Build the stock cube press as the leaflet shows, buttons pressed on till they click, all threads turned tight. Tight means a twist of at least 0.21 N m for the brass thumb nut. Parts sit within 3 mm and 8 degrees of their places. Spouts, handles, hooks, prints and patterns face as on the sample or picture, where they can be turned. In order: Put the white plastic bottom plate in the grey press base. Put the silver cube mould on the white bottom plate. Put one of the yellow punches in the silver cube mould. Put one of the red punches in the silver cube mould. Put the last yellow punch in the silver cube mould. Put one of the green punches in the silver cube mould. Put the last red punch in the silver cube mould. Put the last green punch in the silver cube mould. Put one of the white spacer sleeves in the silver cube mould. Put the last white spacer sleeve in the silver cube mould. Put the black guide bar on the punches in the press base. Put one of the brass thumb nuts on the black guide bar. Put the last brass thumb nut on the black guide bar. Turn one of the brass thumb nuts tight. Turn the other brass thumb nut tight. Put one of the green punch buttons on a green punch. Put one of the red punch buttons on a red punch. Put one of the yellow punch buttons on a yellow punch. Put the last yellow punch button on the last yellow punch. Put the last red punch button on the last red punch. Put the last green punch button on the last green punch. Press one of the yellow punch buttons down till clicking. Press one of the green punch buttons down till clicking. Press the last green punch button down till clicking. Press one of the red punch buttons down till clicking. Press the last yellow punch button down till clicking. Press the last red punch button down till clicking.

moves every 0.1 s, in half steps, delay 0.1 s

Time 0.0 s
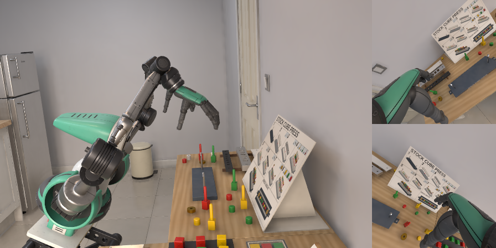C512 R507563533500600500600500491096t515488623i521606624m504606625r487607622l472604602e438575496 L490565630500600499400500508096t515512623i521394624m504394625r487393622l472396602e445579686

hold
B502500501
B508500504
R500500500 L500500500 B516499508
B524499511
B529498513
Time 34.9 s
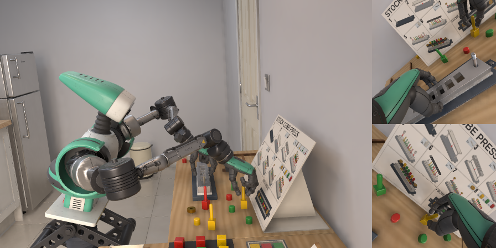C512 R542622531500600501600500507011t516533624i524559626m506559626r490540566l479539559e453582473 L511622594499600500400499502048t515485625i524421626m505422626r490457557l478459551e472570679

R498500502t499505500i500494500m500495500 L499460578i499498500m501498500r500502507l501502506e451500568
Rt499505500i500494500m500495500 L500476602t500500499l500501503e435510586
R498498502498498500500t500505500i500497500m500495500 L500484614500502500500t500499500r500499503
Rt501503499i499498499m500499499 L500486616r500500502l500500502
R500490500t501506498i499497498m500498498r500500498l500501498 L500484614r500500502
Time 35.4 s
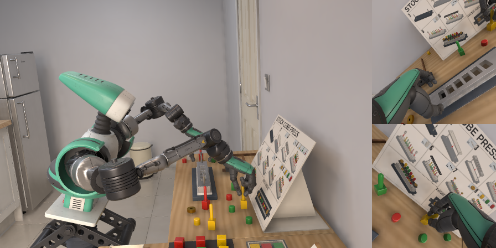C512 R542622532500600500600500508002t515537625i524554626m506554626r490540566l479539559e453582473 L511615619500600500400500504053t515487625i523419626m506420626r490458564l478460556e456574699

R500480502r500500497l500500497 L500486614502502500500
R491464518t501507498i499495499m500495499r500500497 L500486614r500501501l501500502
R482456541500498500500r500500497l500500498 L500486616500502498500r500501501
R471460571e519472521 L500484616
R462472593500498500500i499495498m500496498r500501497l501501498e527470529 L500486616
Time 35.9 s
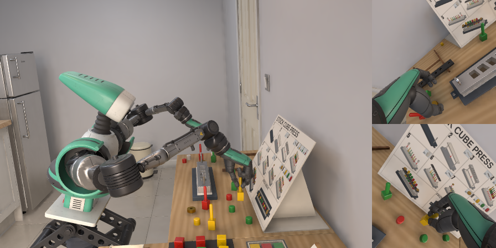C512 R539614539500600500600500509001t515537625i524553626m506553626r490540562l479539556e456579476 L511611648500600500400500505052t515487625i523419626m506420626r490460566l479461559e433585713

R458480604500496500500e533474533 L500486612500502500500
R458486606e536478541 L500488604
R458484606500496500500i499496499r500501499l500501499e538474547 L501494578
R458482606e538470553 L500502550
R456482604502496500500e538470561 L499508522502500500500
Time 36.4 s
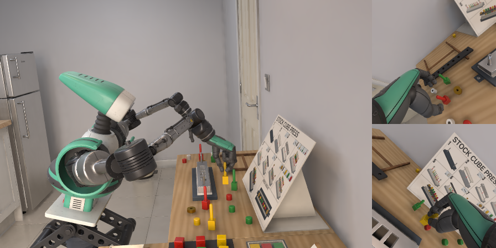C512 R528609566501600500599499511001t515537625i524553626m507553626r490542559l479541554e465572487 L511610671500600499400500506052t515487625i523419626m506420626r490460566l479461559e420591716

R456484606e536470565 L500508506
R458484606500496502500
R460482607
R458482606500496500500
R456486604e523474585
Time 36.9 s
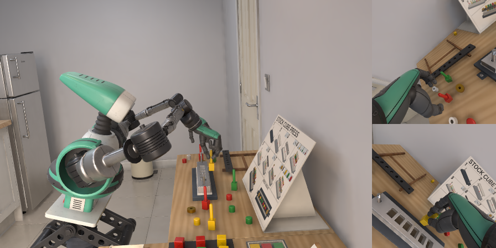C512 R518605594500600500599500514001t515537625i524553626m507553626r490542559l479541554e474565506 L511611672500600500400500506052t515487625i523419626m506420626r490460566l479461559e419592716

R460492597502496500500e515474581
R467500583e511484568
R478516551
R489522524
R498518504
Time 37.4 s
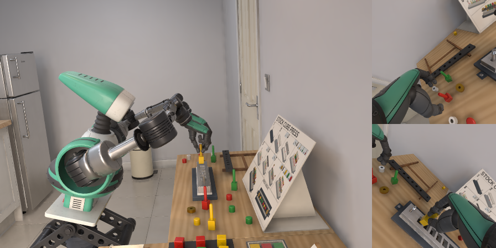C512 R511607611500600501599500516001t515537625i524553626m507553626r490542559l479541554e477562521 L511611672500600500400500506052t515487625i523419626m506420626r490460566l479461559e419591716

R500510500500498500500
hold
hold
hold
R500500500502498498500
R500502500502498496500
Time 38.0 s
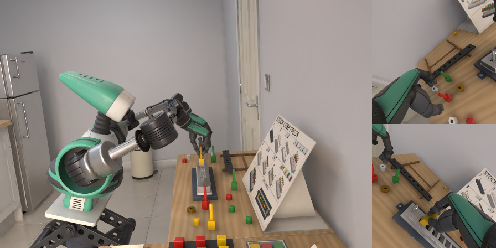C512 R511608611500600501599500517001t515537625i524553626m507553626r490542559l479541554e477563521 L511611672500600500400500506052t515487625i523419626m506420626r490460566l479461559e419591716

R500504498502498496500
R500506498502498498500
R500510500502498498500
R500510500
R500508500
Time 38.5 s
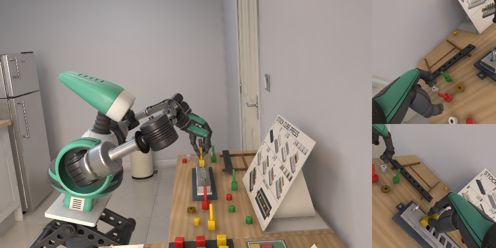C512 R511610611503600503598497519001t515537625i524553626m507553626r490542559l479541554e478564520 L511611672500600500400500506052t515487625i523419626m506420626r490460566l479461559e419591716

R500506500
hold
hold
hold
R498504500 L498518500t500495500i500505500m500506500
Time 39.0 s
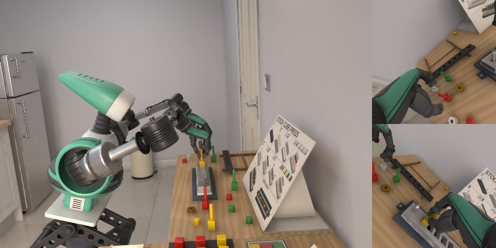C512 R511611611503600503598497519001t515537625i524553626m507553626r490542559l479541554e478565520 L511611672500600500400500506052t515487625i523419626m506420626r490460566l479461559e419591716

R498510500 L498536500500500498500
R500518500 L498546500t500495500i500505500m500506500
R500520500500502502500 L498542500t500495500i500506500m500506500
R500518498 L498530500t500496500i500506500m500506500
R500510498 L500518500t500495500i500506500m500506500
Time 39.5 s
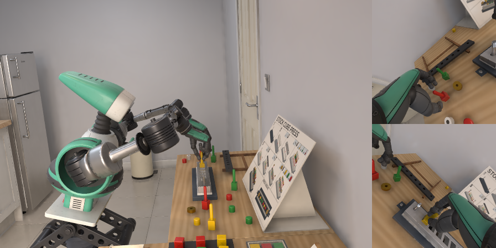C512 R511615611502600502598498518001t515537625i524553626m507553626r490542559l479541554e479566520 L511620672501600500400501506038t515480625i523427626m506428626r490460566l479461559e416593717

R500504500 L500508500t500495500i500506500m500506500
Lt500494500i500506500m500506500
Lt500494500i500506500m500506500
Lt500494500i500506500m500506500
Lt500494500i500506500m500506500
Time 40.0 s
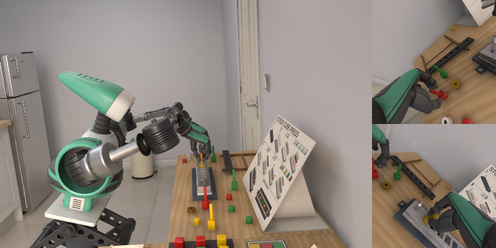C512 R511616611502600503598498518001t515537625i524552626m507553626r490542559l479541554e479567520 L511622672501600500400501506020t515472625i523436626m506438626r490460566l479461559e415593717

Lt500494500i500506500m500506500
Lt500494499i500507499m500506499
Lt500494499i500507499m500506499
Lt500495500i500506500m500505500
Rt501507498 Lt500499500i500501500m500501500
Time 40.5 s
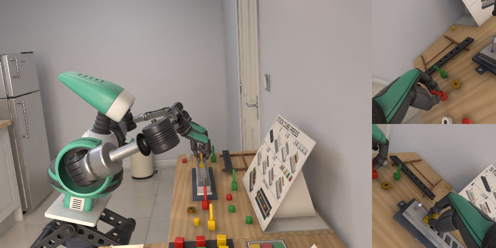C512 R511616611502600503598498518001t515537625i524552626m507553626r490542559l479541554e479567520 L511621672501600500400501506003t515465624i524446626m506447625r490460566l479461559e415593717

Rt501503499i499498499m500498499 Lt500495498i499501499m500501499r500500499l500500499
R500500498t500499500i500501500m500501500 Lt501494497r500500497l500500497
R500498498 Lt501492498i499504499m500504499
Rt500499500i500502500m500502500 Lr500500497l500500497
R500496500t500498500i500502500m500502500 Lt500494499i499505498m499505498r500500497
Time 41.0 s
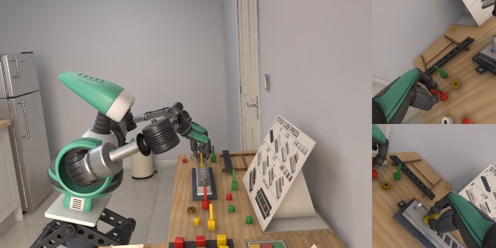C512 R511616611502600502598498518004t515535625i525554626m507554626r490542559l479541554e479566520 L511621672501600500400501506002t515463624i524446626m507447626r490460563l479461557e415593717

Rt500497500i500503500m500504500 Lm499504498l500499498
R498490502t500492500i499511500m500510500r500500502l500500502 Lr500499498
R498480500t500488500i499515500m500514500r500499505l500500503
R498468492i499512499e492486492 L500494500
R501462478t500496499i500506499r500498503e487482475 L500486500m500502499r500499499l500500499
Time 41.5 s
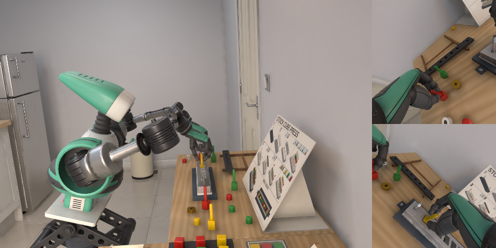C512 R511613611502600502598498518026t515525625i524567626m507567626r490541563l478541556e478565519 L511621672501600500400501506001t515464625i523446625m506448625r490459560l478460554e416593717

R502468448500502500500r500500502l500500502e482486453 L496472488500502500500
R503482416500506500500r500500502 L489458470
R502494394500508500500l500499501 L480458441500502500500
R500502384500508502500 L471472413500504500500
R502502384498508502500l501498501e456520402 L466484397
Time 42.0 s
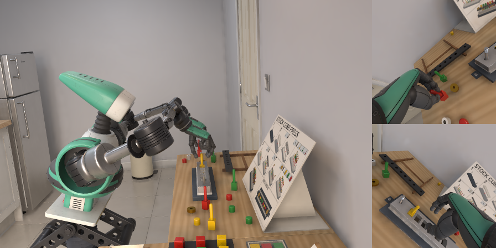C512 R511608593503600503599497514031t515524624i524570625m507570626r490540566l478540558e471566500 L508614664501600500400501507001t515464625i523446625m506448625r490458559l478460554e421591716

R502502384498508502500l500499501e447518410 L464488393500504502500
R502500386498508500500e441520414 L464488393e561464482
R502502386498508500500l500500501e437530418 L464490393498504500500e565454476
R502500386498508502500e433534421 L464490393500504500500
R502500386498508502500e429534429 L464488393500504502500
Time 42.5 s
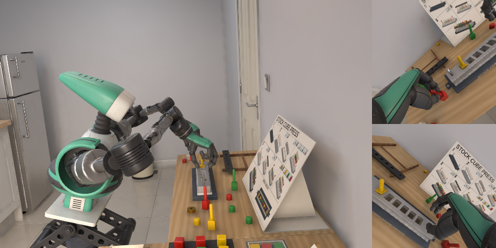C512 R512609563502600502600498507031t515524624i524570625m507570626r490540566l478539559e456573478 L500611636501600500401502510001t515464625i523446625m506448625r490458559l478460554e436581712

R502500386498506502500e424536435 L464488393498504502500
R502500386498508500500e424536445 L466488393498504500500
R502500386498508500500e422534453 L470490395
R502502386498508502500 L480490399500504500500
R504502384500508502500 L511490410498504500500
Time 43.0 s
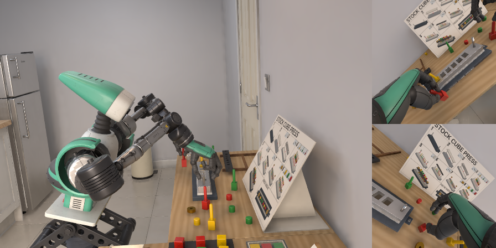C512 R512609534502600501600498500031t515524624i524570625m507570626r490540566l479539560e437582465 L491608609501600500401501513001t515464625i523446625m506448625r490458559l478460554e456566695

R504500386500508500500 L549490424498504500500
R502500388498508500500 L576494437498504502500
R502500390498508500500 L588496445498504500500
R503504410 L578500461
R502508440500504500500 L551504476498502498500e517500475
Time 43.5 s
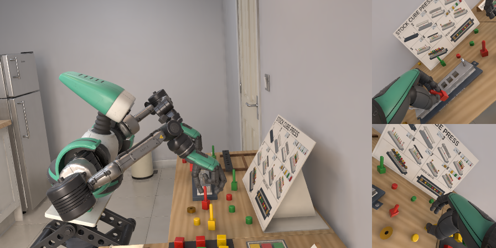C512 R513609505501600501600499493031t515524624i524570625m507570626r490540566l479539560e421590460 L506606591500600499401500517001t515464625i523446625m506448625r490458559l478460554e469564680

R499510470 L524506489
R498508490 L508504498
R500506500 L502504502
hold
hold
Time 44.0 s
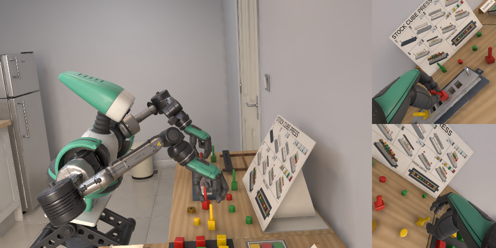C512 R513611499501600501600499492031t515524624i524570625m507570626r490540566l479539560e419590460 L511608589501600498402501517001t515464625i523446625m506448625r490458559l478460554e470564678

R498500500
hold
L500500500502500500500
hold
L502502500504498500500
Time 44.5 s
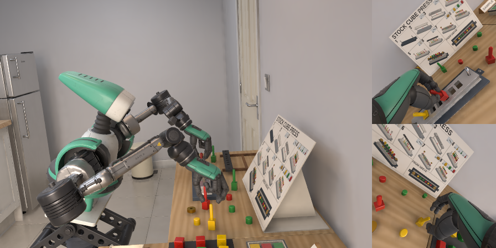C512 R513612499501600500600499492031t515524624i524570625m507570626r490540566l479539560e419590460 L511608589501600499402501517001t515464625i523446625m506448625r490458559l478460554e470564678

L504504500506496500500
L502506498
L502506498502498502500
L500508500
L500510502
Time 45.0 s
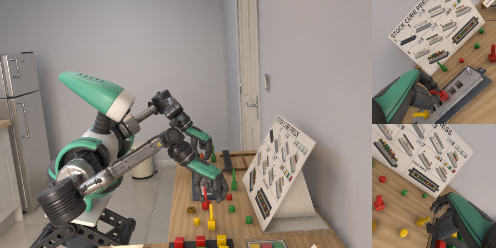C512 R513612499501600500600499492031t515524624i524570625m507570626r490540566l479539560e419590460 L512609588500600502401499515001t515464625i523446625m506448625r490458559l478460554e471563676

L498508500
L498506500
hold
hold
hold
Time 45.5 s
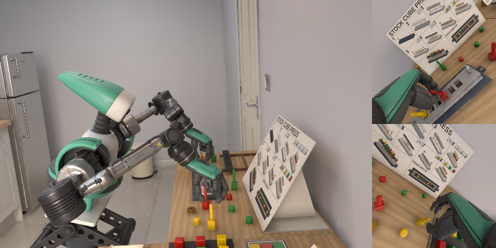C512 R513612499501600500600499492031t515524624i524570625m507570626r490540566l479539560e419590460 L511611589500600502401499515001t515464625i523446625m506448625r490458559l478460554e471564676

R500516500498500502500t500502500i500498500m500496499 L500504500
R500534500t500504500i500496500m500494499 L500512500
R500546500 L500520500
R500542500t500503500i500496500m500495500 L500522500
R500530500t500503500i500496500m500496500 L500516500
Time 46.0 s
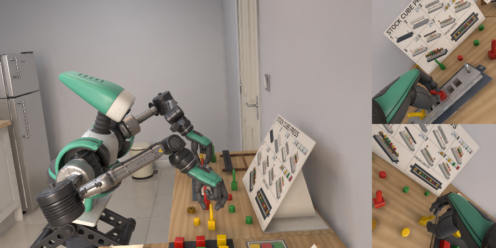C512 R513619499500600500600500492022t515528624i524566625m507564625r490540566l479539560e417592460 L512615589500600502401499515001t515464625i523446625m506448625r490458559l478460554e472565676

R500518500500502500500i500496500m500496500 L498510500
Rt499503500i500496500m500496500
Rt499503500i500496500m500496500 L500504502t500493498i500503500m500503499
Rt500503500i500496500m500496500
Rt500503500i500495500m500495500
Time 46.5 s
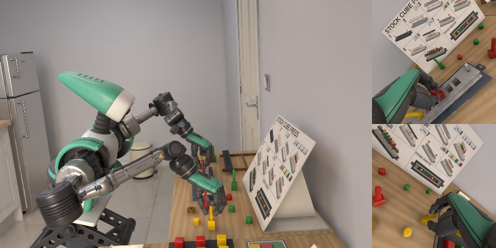C512 R513622499500600500600500491012t515532624i524560625m507557625r490540566l479539560e417592460 L511615589500600502401500515001t515463624i524446626m506449625r490458559l478460554e472566676

Rt500503500i500495500m500495500
Rt500504500i500495500m500495500
Ri500495500m500496500 Li499504498
Rt500499500i500497500m499500500
Rt500504499i499498499m499499499r500500499l500500499 Lt500496499i499502499m500501499
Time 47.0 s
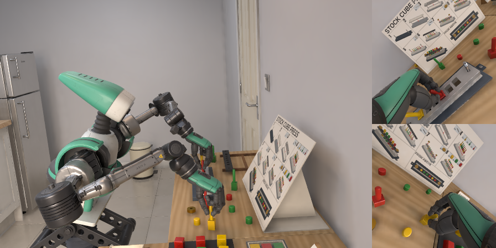C512 R513622499500600500600500492004t515534624i524554626m507552625r490540566l479539560e417592460 L511616589500600502401500515000t515463624i524447626m506449625r490458559l478460554e472566676

Rt501506498r500500497l501500497 L500502500t500499500i500500501m500501500
Rt501506499m500497499 L500500500t500501500i500499500m500499500
Rt501504499r500500497l501500497 Lt500502500i500499500m500498500
Ri500497499r500500497 L500498500t500502500i500498500m500497500
Rm500499500l500501498 L500496500t500502500i500497500m500496500
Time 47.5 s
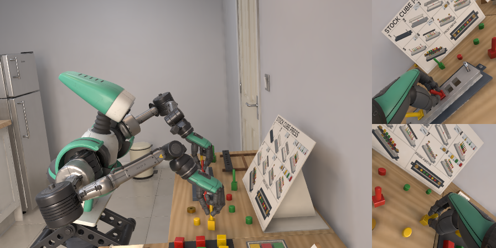C512 R513622499500600500600500492002t515536624i524555626m506551625r491540562l479539556e417592460 L512616589500600502401499515005t515466625i525445626m506447625r490458559l478460554e472566676

R498496500 L500492500t500506499i499491499m500489500r500500502l500500502
R498490500 L500484500t500511500i499487499m500486500r500500503l501502503
R498478508500498500500 L498472502t500511500i500487499m500487500r500500503
R491464524500496500500 L500454502500502500500t500506500i500493500m500492500l501501503e490480500
R482458545500494500500 L504446512500504500500r500500502
